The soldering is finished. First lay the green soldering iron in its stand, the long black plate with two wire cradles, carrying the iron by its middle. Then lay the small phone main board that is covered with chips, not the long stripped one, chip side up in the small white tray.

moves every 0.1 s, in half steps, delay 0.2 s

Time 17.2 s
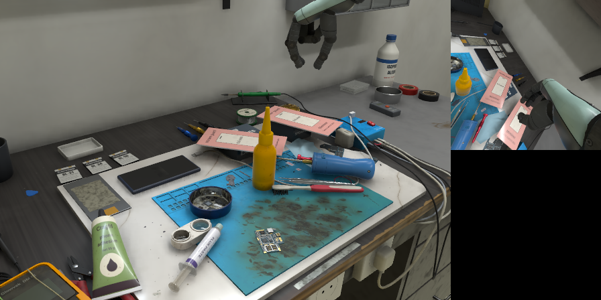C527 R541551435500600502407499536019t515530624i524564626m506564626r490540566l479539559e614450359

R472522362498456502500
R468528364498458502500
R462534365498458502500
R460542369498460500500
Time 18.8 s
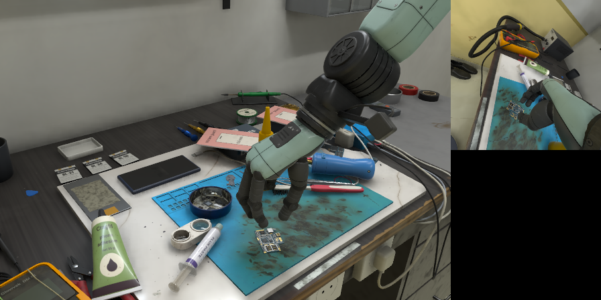C527 R518590368499600499403499475019t515530624i524564626m506564626r490540566l479539559e600465399

hold
hold
Rt500499500i500502500m500499499
Rt500491502i499511502m500494496
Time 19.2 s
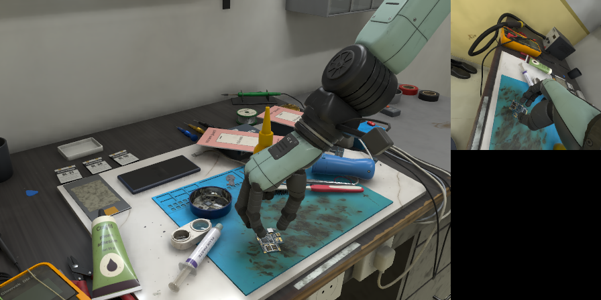C527 R518592368499600500403499475019t515530624i524564626m506564626r490540566l479539559e600466401

Rt500477502i498526502m499481478
Rt500467500i496533500m499481463
Rt501467497i494529496m500488460
Ri494518496m501497471
Rt501489497m501500486
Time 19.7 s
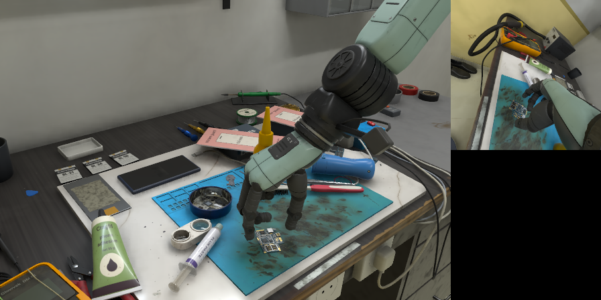C527 R518592368499600500403499475050t514504626i521594627m505544596r490540566l479539559e600466401

Rt500496499i498504498m501499494
Rm500500498
hold
hold
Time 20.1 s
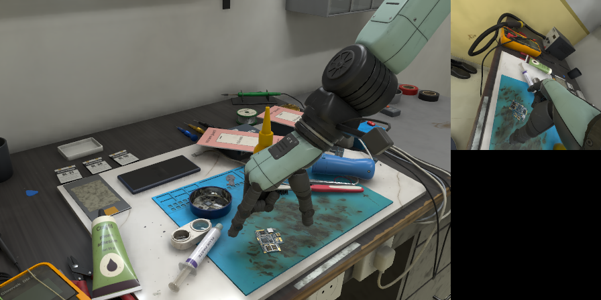C527 R518592368499600500403499475071t515488623i516605624m506543575r490540566l479539559e600466401

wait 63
Rt500508501i499485502
R500502500t500511501i499481496
Rt500513501i500483495
R500504500500502500500t500511497i501486483
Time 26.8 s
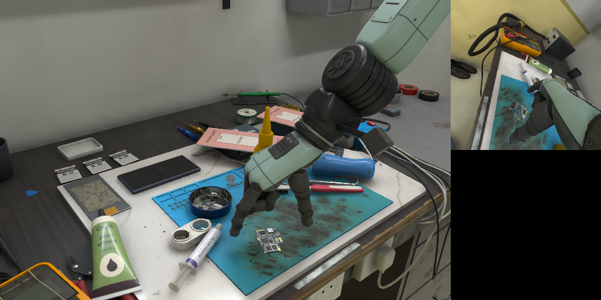C527 R518592368499600500403499475058t515495624i515592625m506544575r490540566l479539559e600466401

R500504500t500511491i501489486
R500506500t501513483i501495492
Rt501510485i501498497
R500504500t499505496i500499499m500500499
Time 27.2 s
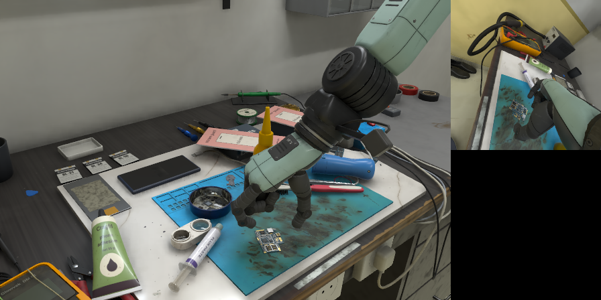C527 R518593368499600500403499476035t516510616i516576608m506544575r490540566l479539559e600467402

R500504500500502498500t499504502i501493497m500500498r500500499l500501499
R498504500t500503498i500499500m501500500r499500500l500500501
R498504500t500505496i500496499m500500499r500500499l500500499
R500504500t501510495i501493498m500500497r500500497l500500498
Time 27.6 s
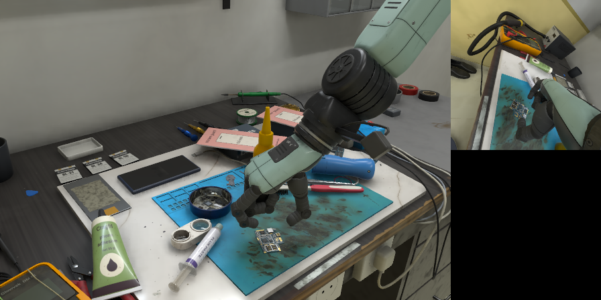C527 R518593368499600500403499477026t516517611i517572606m506544573r490540565l479539559e599467402

R500504500t500497499i500502501m500500499r500500499l501500500
R500504500t500497499m500500502r500500502
R500504500500502500500t500495500m500500503r500500502l500500502
R500504500r500500502l500500501
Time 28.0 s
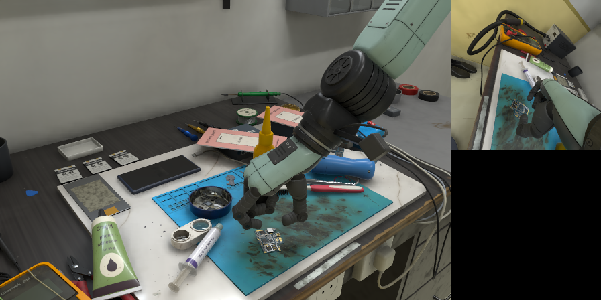C527 R518594368500600500403500477024t516519607i517573607m506544573r490540565l479539559e598468403

R500506500
R500508500
R500512500
R500512500
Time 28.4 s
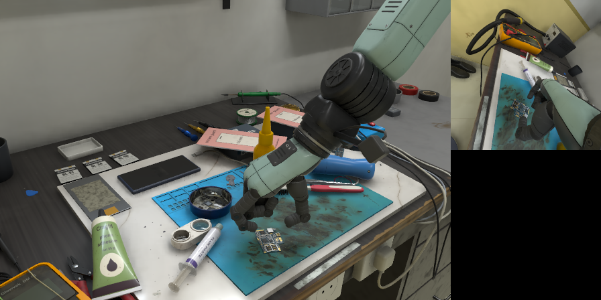C527 R518595368500600499402500478026t516518607i517575608m506544574r490540566l479539560e598469404

R500514500
R500512500
R500514500
R500512500
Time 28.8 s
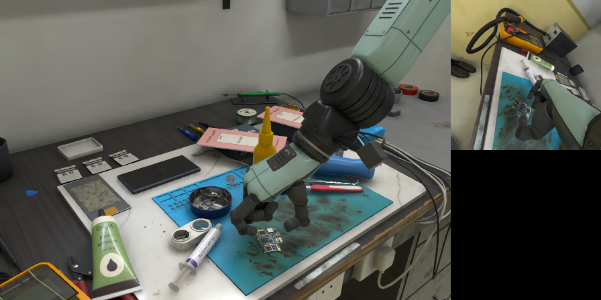C527 R518597368500600499403500478026t516518607i517575608m506544574r490540566l479539560e597471408

R500514500
R500512500
R500514500
R500512500
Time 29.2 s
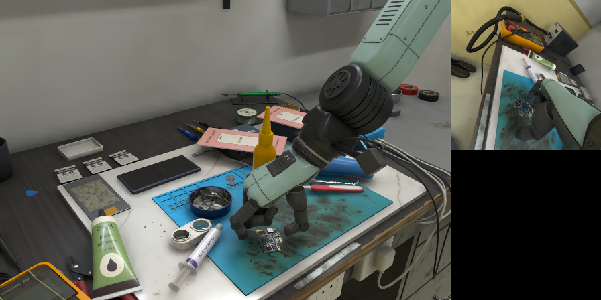C527 R518599368500600500402500478026t516518607i517575608m506544574r490540566l479539560e596474411

R500514500
R500512500
R500500500
hold
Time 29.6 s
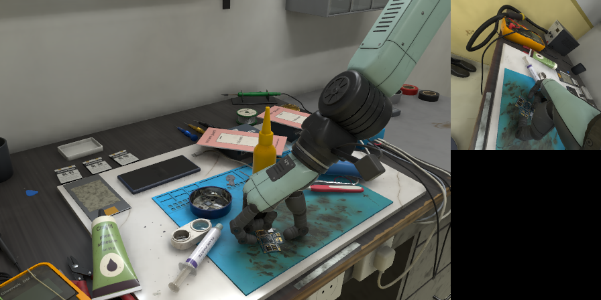C527 R518601368499600499402499478026t516518606i517575607m506544574r490540566l479539560e595476413

hold
Ri499501500
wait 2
R500504500
R500506500
hold
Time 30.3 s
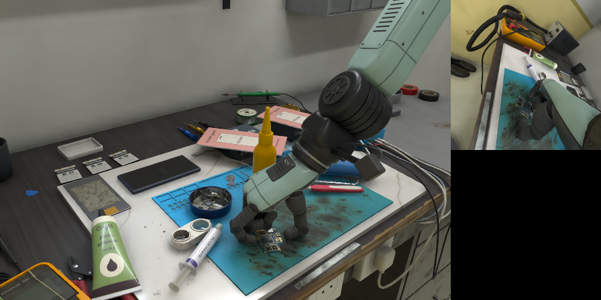C527 R518601368500600500402499478026t516518607i516575607m506544574r490540566l479539560e595476413

hold
hold
Rt501505500i501496501
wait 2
Ri500495500
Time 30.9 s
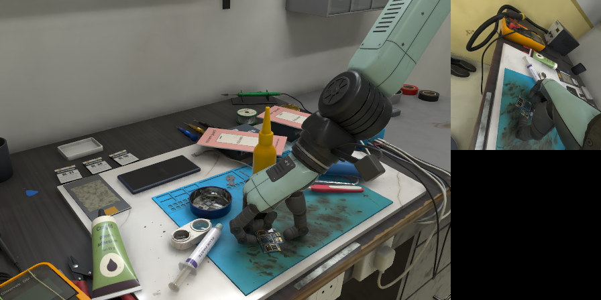C527 R518601368499600500402499478023t517521606i517574607m506544574r490540566l479539560e595476413

hold
Rt499497500i500495500
Rt500496500i501496500
Ri501496501
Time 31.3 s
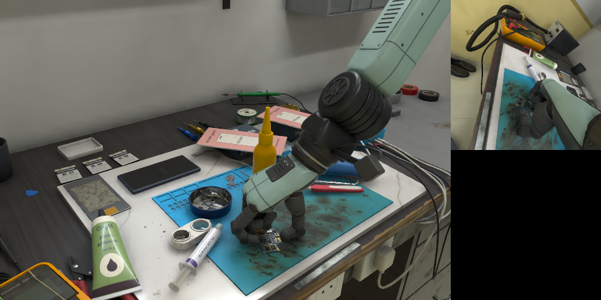C527 R518601368499600499402499478020t517523606i517571607m506544574r490540566l479539560e595476413

Ri501496501
Ri500496501
R502504500i500496501
Ri500495500
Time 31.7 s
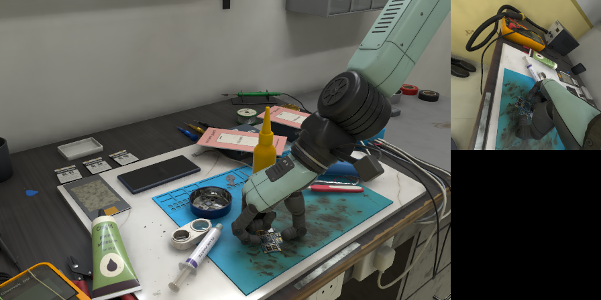C527 R518601368499600499402499478021t517520606i518568607m506544574r490540566l479539560e595476413

Ri500499500
Rt500503500i500498499m500500498r500500498l500500499
Rt500504500i501497499m500500497r500500497l501500497
Rm500500497
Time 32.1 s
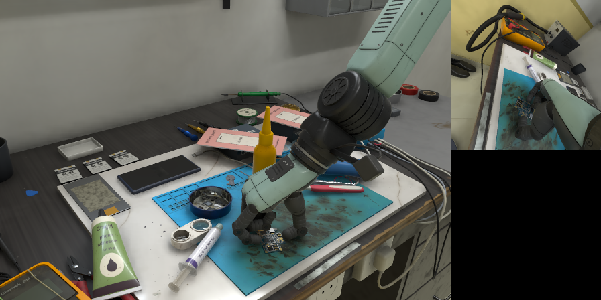C527 R518601368499600499402499478021t517519606i517567607m506544574r490540566l479539559e595476413

Rm500500497r500500497
Rm500500497r500500497l500500497
hold
Ri500495499m500500497r500500497
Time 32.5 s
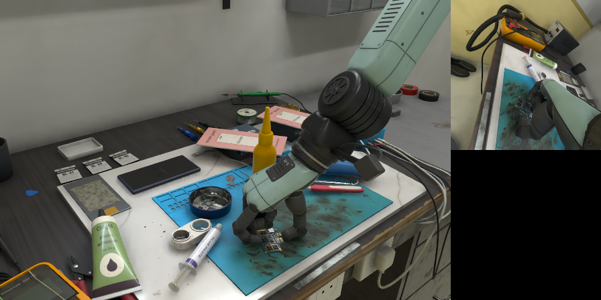C527 R518601368500600500402500478020t517521607i518568608m506544570r490540562l479539556e595476412

Rm500500497r500501497l500501498
hold
Rm500500497
hold
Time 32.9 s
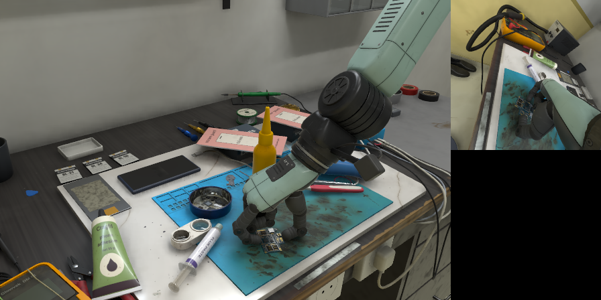C527 R518601368500600500402500478020t517521607i517568608m506544567r490541559l479540553e595476412

Rm500501498r500501499l500501499
hold
hold
R498488502
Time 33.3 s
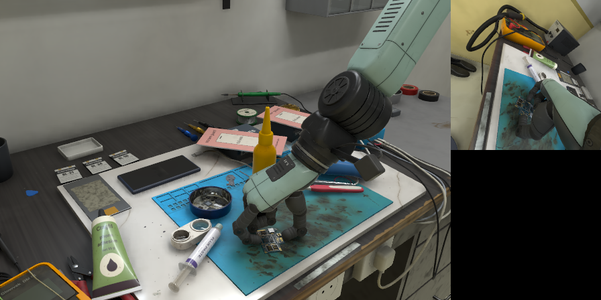C527 R518601368500600500403500478021t517521607i517568608m506545564r490542558l478541552e595476412

R496466504
R488434510502506500500
R478408520502514500500
R458396533500522500500
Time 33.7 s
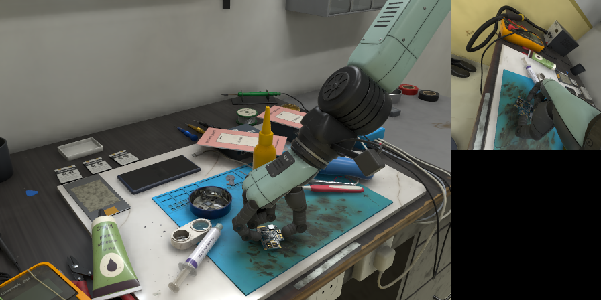C527 R517594369500600500402500479021t517521607i517568608m506545564r490542558l478541552e597470406

R437392549500528500500
R417400561500530500500e478444334
R405410571500534502500e468472386
R399428581500538500500e453494435
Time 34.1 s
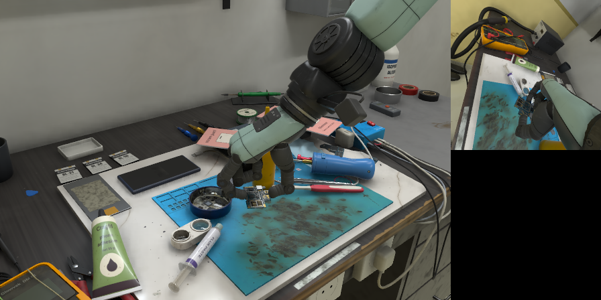C527 R509580375500600500400500492021t517521607i517568608m506545564r490542558l478541552e596454375

R395446585500540500500e435506455
R391458589500542500500e419514463
R389468588500542500500
R387478590502542500500
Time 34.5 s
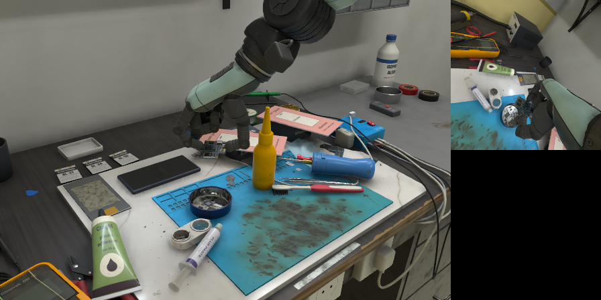C527 R492569389500600500401500513021t517521607i517568608m506545564r490542558l478541552e587454365

R387486590502542500500
R387492592502544500500
R387498592502544500500
R385504592502544500500
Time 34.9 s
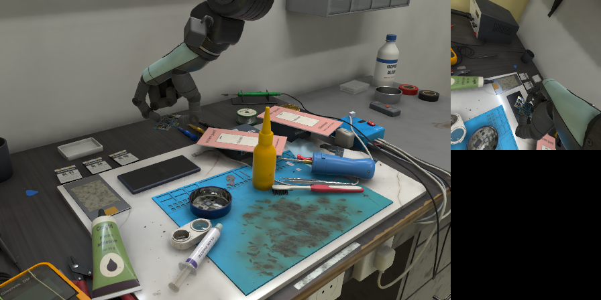C527 R473566404500600500407500536021t517521607i517568608m506545564r490542558l478541552e570460361

R385512590502542502500t499502498r499501499
R385520590502540502500
R387528590502538502500
R389538590500536500500
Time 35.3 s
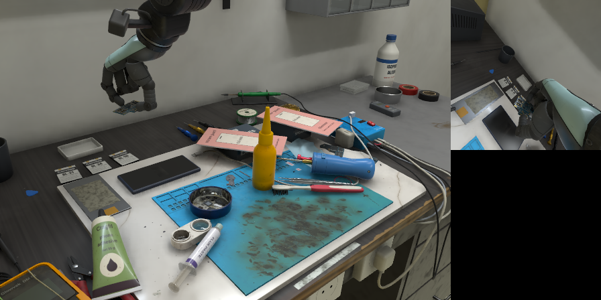C527 R454567419500600500418500558021t517521607i517568608m506545564r490542557l478541552e550473358

R391546589500534500500
R397562585500532500500
R403576577500526502500
R419594565500518502500
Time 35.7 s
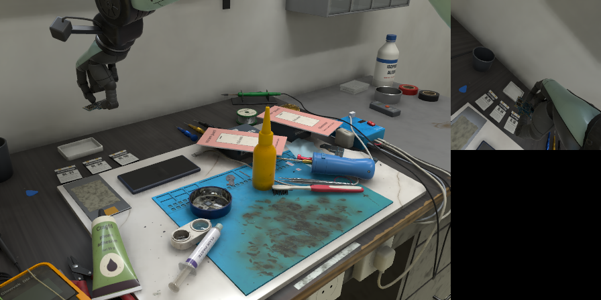C527 R434574435501600500433501574020t517521607i517568609m506545564r490542557l478541552e533494363

R435606553
R460602535
R478588522
R490556510
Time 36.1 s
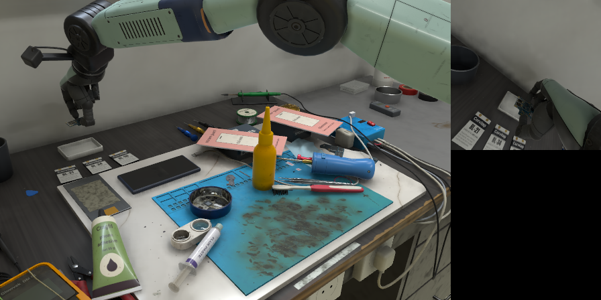C527 R424589442501600500437501578020t517521607i517568609m506545564r490542557l478541552e524519373

hold
hold
hold
hold
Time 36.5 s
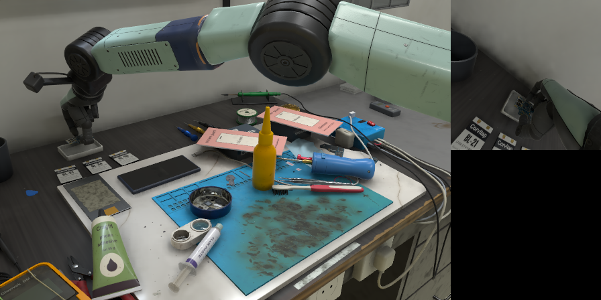C527 R423596444500600500437500578020t517521607i517568609m506545564r490542557l478541552e523524375

R500502502
R498504502
R498508504
R496510506
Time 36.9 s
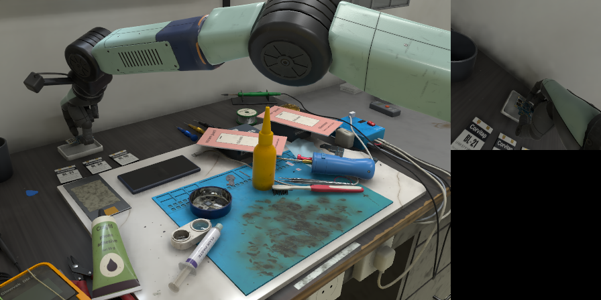C527 R423596444500600500437500578020t517521607i517568609m506545564r490542557l478541552e523525376

R496512506
R496512504t498501499
R498512502
R500512502
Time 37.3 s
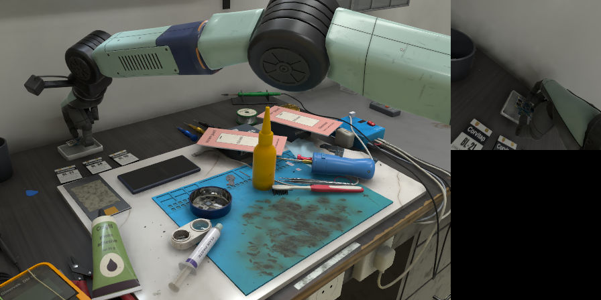C527 R422598445500600500437500578021t516521607i517568609m506545564r490542557l478541552e523527377

R500514502
R500514500
R500512500
hold
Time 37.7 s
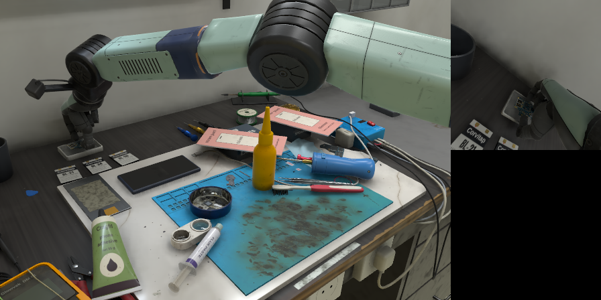C527 R422600445500600500437500578021t515521607i517568608m506545564r490542557l478541552e523529377

hold
hold
Rt500501500i500498499
Rt500501500i500500501
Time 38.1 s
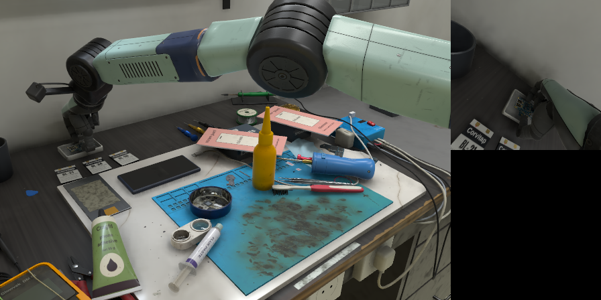C527 R422600445500600500437500578021t515521607i517568608m506545564r490542557l478541552e523529377

Rt500498500i500502500
Rt499496500i500505500
Rt499494500i499509499m500499503r500500502l500500502
Rt501499500i499509499m500499505r500498503
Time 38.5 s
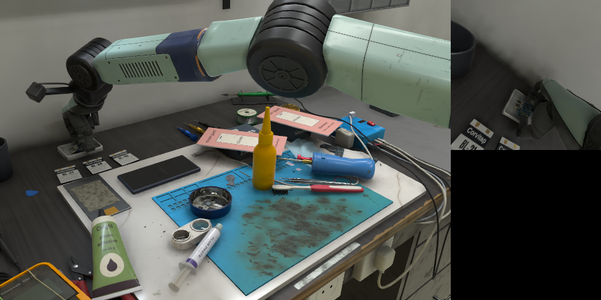C527 R422600445500600500437500578023t515519607i517569608m506545564r490542557l478541552e523529377

Ri499507499m500500506r501497504l501498505
Ri499504499m500500506r500498504
Ri500497500m500500505r500500506l501499505
Rt501503499i501493499m500500501r500501502l500500501
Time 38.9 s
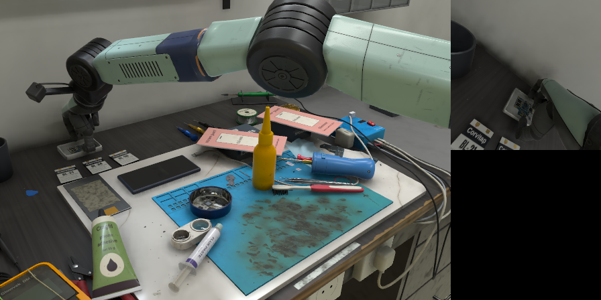C527 R422600445500600500437500578029t516518607i516579607m506544570r490540561l479539556e523529377

R500490500t500505499i501491499m500500497r500501498l500501498
R500474498t500499500i500500501m500500502r500500502l500500501
R506450496t500498500r500500502
R516426490r500500502
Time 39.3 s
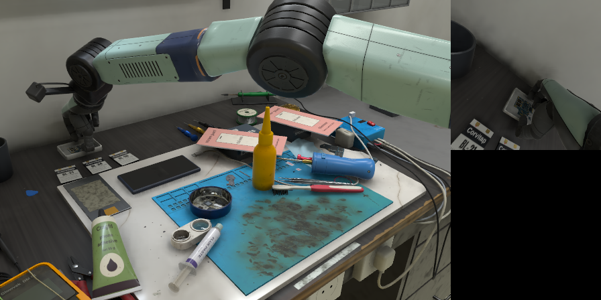C527 R422599445500600500437500578022t516521606i517571607m506544571r490541563l478540557e523528377

R532408484t500499500i500502500m500500501r500500501e513404456
R546402475
R564408469
R577422461
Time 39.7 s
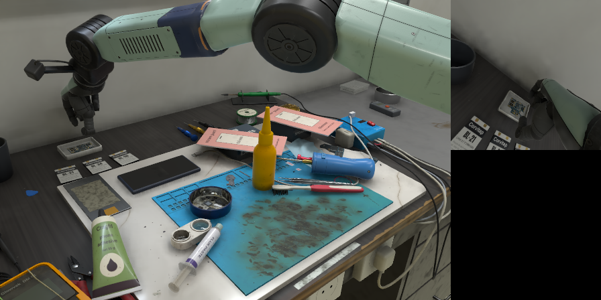C527 R426586443500600500437500578027t516518606i516576608m506544575r490540566l478539559e525515372

R579438461
R571458463
R552474475
R530488484
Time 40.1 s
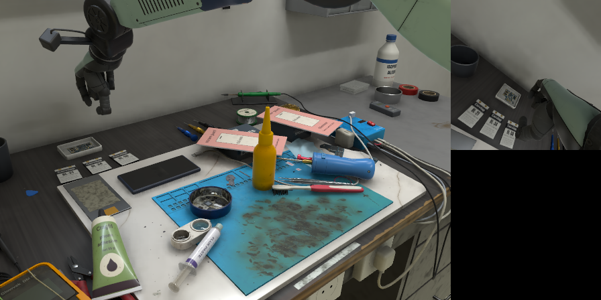C527 R438575437499600500437499578027t516518607i516576608m506544574r490540566l478539559e531495362

hold
hold
hold
hold
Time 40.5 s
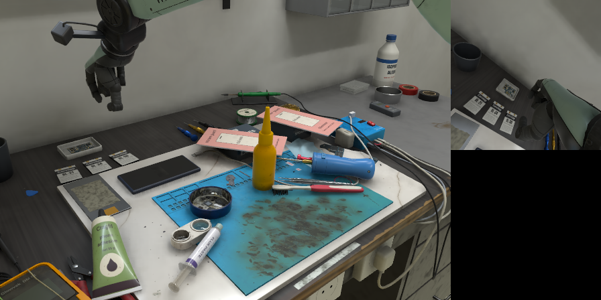C527 R442573434500600500437500578027t516518607i516576608m506544574r490540566l478539559e534491359

hold
hold
hold
hold
